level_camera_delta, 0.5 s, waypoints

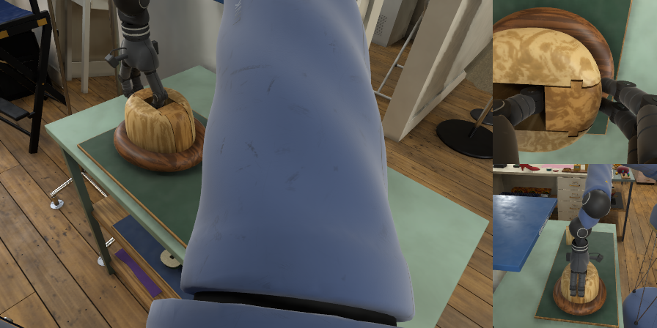R -229 510 786, 0 100 0, -73 0 69, 61, tips 0 -42 176, 15 41 178, -15 41 178. Camera 626, 4 67 74, 100 -6 0

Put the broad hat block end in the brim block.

R501475498500499500513t500492500i500507500m500507500
